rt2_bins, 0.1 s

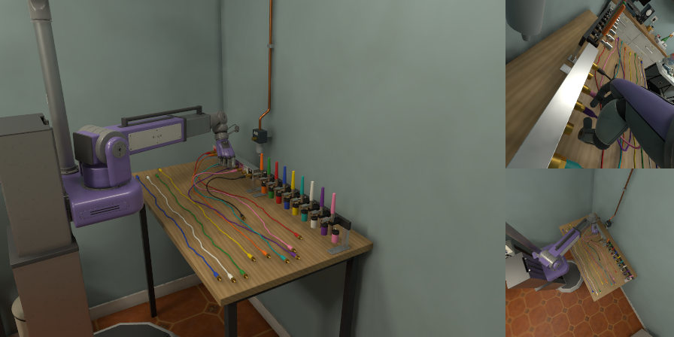R 619 173 74, 4 14 -99, -16 -98 -14, 6, tips 17 29 105, 18 66 105, 7 33 76, -8 29 69, -17 31 61. Base. Camera -190 -1332 742, 49 79 -36, 85 -53 0

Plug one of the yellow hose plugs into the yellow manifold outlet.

0 120 134 137 128 128 137 237 128 128 128 128 127 128 127 129 129 127 129 129 128 128 128 128 128 128
